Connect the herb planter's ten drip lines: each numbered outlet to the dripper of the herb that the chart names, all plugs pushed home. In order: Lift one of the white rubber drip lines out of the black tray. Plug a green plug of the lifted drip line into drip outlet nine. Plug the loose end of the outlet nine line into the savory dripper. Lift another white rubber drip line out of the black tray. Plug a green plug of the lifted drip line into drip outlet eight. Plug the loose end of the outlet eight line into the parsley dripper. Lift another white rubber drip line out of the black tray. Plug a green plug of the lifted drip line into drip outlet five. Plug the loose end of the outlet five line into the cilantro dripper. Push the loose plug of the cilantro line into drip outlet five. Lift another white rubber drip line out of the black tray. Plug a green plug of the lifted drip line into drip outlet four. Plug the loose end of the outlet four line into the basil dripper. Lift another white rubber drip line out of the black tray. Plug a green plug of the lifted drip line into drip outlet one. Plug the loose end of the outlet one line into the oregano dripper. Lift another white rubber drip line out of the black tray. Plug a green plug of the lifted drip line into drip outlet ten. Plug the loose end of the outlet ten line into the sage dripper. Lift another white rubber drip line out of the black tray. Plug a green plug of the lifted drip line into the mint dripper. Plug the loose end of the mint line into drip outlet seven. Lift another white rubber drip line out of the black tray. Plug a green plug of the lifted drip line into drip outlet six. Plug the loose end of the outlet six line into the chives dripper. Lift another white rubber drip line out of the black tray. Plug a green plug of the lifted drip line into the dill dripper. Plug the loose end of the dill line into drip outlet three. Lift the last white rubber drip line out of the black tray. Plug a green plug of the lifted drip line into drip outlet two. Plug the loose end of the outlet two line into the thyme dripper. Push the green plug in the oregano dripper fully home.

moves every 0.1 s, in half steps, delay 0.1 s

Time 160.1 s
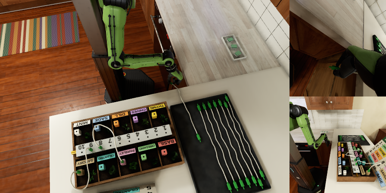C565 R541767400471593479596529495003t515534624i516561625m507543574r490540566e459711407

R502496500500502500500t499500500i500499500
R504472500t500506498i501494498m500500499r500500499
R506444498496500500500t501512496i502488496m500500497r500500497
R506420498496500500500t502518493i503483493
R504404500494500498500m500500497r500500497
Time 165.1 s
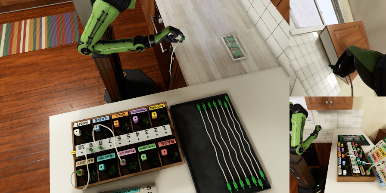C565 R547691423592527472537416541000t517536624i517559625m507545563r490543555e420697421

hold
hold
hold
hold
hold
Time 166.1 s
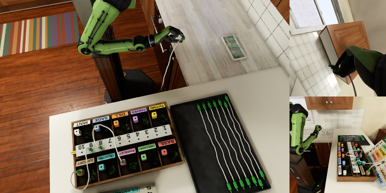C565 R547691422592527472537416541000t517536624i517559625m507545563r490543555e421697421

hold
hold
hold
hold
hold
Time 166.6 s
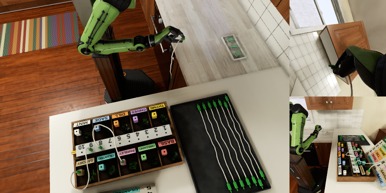C565 R547691423592527472537416541000t517536624i517559625m507545563r490543555e421697421

hold
hold
hold
hold
hold
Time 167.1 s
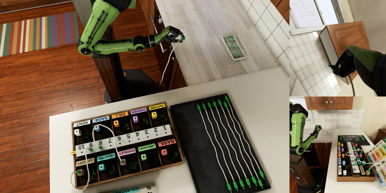C565 R547691422592527472537416541000t517536624i517559625m507545563r490543555e421697421

hold
hold
hold
hold
hold
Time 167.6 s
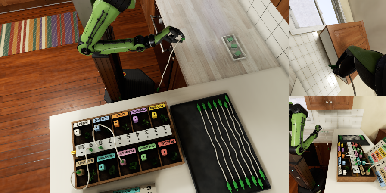C565 R547691422592527472537416541000t517536624i517559625m507545563r490543555e421697421

hold
hold
hold
hold
hold
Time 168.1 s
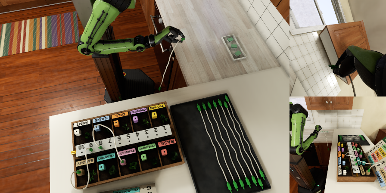C565 R547691422592527472537416541000t517536624i517559625m507545563r490543555e421697421

hold
hold
hold
hold
hold
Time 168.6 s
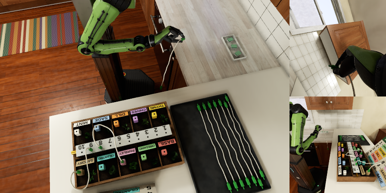C565 R547691422592527472537416541000t517536624i517559625m507545563r490543555e421697421

hold
hold
hold
hold
hold
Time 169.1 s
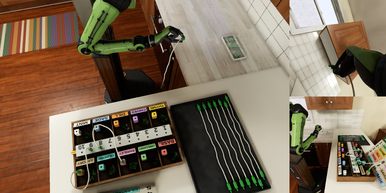C565 R547691422592527472537416541000t517536624i517559625m507545563r490543555e421697421

hold
hold
hold
hold
hold
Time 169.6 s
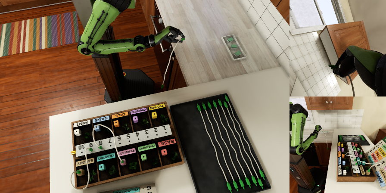C565 R547691422592527472537416541000t517536624i517559625m507545563r490543555e421697421

hold
hold
hold
hold
hold
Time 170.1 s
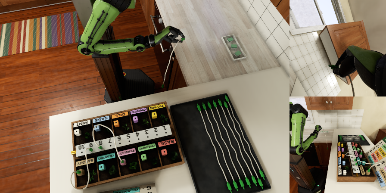C565 R547691422592527472537416541000t517536624i517559625m507545563r490543555e421697421

hold
hold
hold
hold
hold
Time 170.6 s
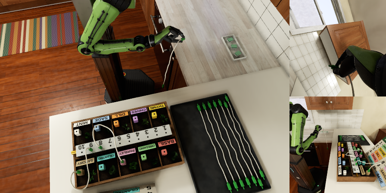C565 R547691422592527472537416541000t517536624i517559625m507545563r490543555e421697421

hold
hold
hold
hold
hold
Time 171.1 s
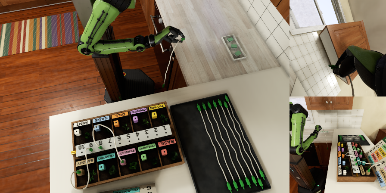C565 R547691422592527472537416541000t517536624i517559625m507545563r490543555e421697421

hold
hold
hold
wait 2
B500500497
B500500488
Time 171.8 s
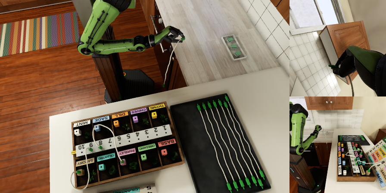C565 R547691422592527472537416541000t517536624i517559625m507545563r490543555e420697421

B500500475
B500500462
B500500450
R498500500500502500500 B500500440
B500500433
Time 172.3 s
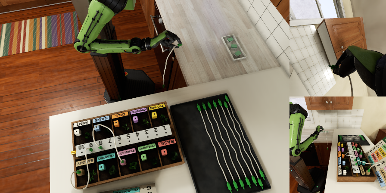C565 R539691409587527459543416535000t517536624i517559625m507545563r490543555e414697428

B500500427
B500500423
B500500421
B500500422
B500500424
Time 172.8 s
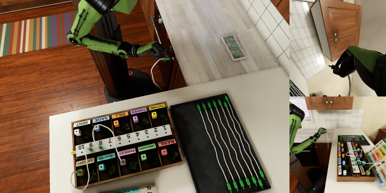C565 R519691389572527436551416521000t517536624i517559625m507545563r490543555e404697441

B500500429
B500500435
B500500444
B500500455
B500500466
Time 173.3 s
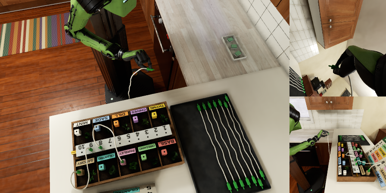C565 R499691377556527422554416510000t517536624i517559625m507545563r490543555e399697453

B500500478
hold
R502500500
hold
hold
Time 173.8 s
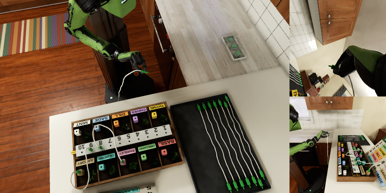C565 R496691375553527419554416507000t517536624i517559625m507545563r490543555e399697455

hold
hold
hold
hold
hold
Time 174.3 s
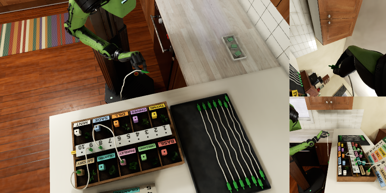C565 R496691375553527419554416507000t517536624i517559625m507545563r490543555e399697455

hold
hold
hold
hold
hold
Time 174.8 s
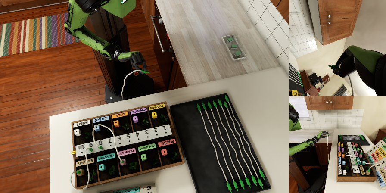C565 R496691375553527419554416507000t517536624i517559625m507545563r490543555e399697455

hold
hold
R498510500496496510500
R496520500492490520500
R494528500491486528500e453488447
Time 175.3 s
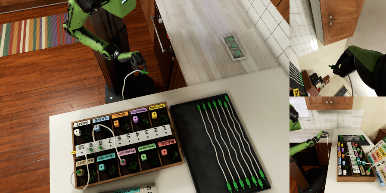C565 R496693375553529420560421511000t517536624i517559625m507545563r490543555e395695452

R492530498489486532500
R494532496489486532500
R494528496489486532500
R492530494489486532500
R490528490487486532500
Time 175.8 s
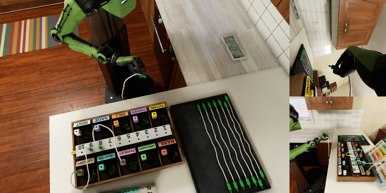C565 R494702374554537424577443527000t517536624i517559625m507545563r490543555e383691435

R490528484487486532500
R490526480489488532500
R489522474489490534500
R489520470487492534500
R491516460487494534500
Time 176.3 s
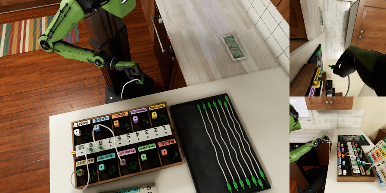C565 R491708368550544425587472541000t517536624i517559625m507545563r490543555e377684414

R491512448487498534500
R490504432487504534500
R490494418487512532500
R490482410491522526500
R488474408494528518500
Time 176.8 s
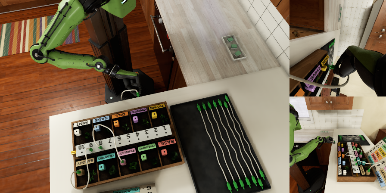C565 R487709349531548418593503536000t517536624i517559625m507545563r490543555e379676390

R486472414498534510500
R484478422500538504500
R485490436504538498500
R485502446508536496500
R485512452510536494500
